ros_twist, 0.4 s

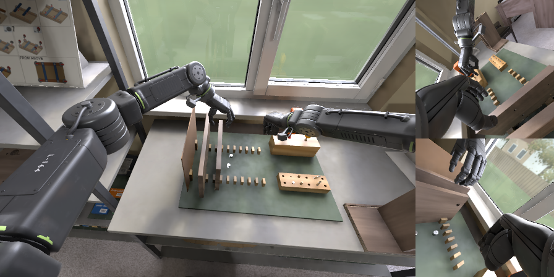R 623 -181 914, 17 10 -98, 85 49 20, 0, tips 18 37 67, 14 40 105, 5 37 63, -9 34 55, -19 32 50. L 614 -7 955, 0 0 -100, 1 100 0, 40, tips 13 -13 104, 17 -66 106, 3 -66 105, -10 -66 103, -23 -68 92. Base. Head 4 47. Camera 135 4 1390, 68 5 -73, 7 -100 0

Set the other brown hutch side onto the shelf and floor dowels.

right_twist: {linear: {x: -0.001, y: 0.000, z: 0.001}, angular: {x: 0.00, y: 0.00, z: 0.00}}
right_gripper: {position: 0.000}
right_thumb: {thumb_x: 0.000, thumb_y: 0.000, thumb_z: 0.000}
right_index: {index_x: 0.000, index_y: 0.000, index_z: 0.000}
right_middle: {middle_x: 0.000, middle_y: 0.000, middle_z: 0.000}
right_ring: {ring_x: 0.000, ring_y: 0.000, ring_z: 0.000}
right_little: {little_x: 0.000, little_y: 0.000, little_z: 0.000}
left_twist: {linear: {x: -0.002, y: -0.005, z: -0.018}, angular: {x: 0.00, y: 0.01, z: -0.02}}
left_gripper: {position: 0.040}
left_thumb: {thumb_x: 0.000, thumb_y: 0.000, thumb_z: 0.000}
left_index: {index_x: 0.000, index_y: 0.000, index_z: 0.000}
left_middle: {middle_x: 0.000, middle_y: 0.000, middle_z: 0.000}
left_ring: {ring_x: 0.000, ring_y: 0.000, ring_z: 0.000}
left_little: {little_x: 0.000, little_y: 0.000, little_z: 0.000}
cmd_vel: {linear: {x: 0.000, y: 0.000}, angular: {z: 0.000}}
head: {pan: 0.00, tilt: 0.00}
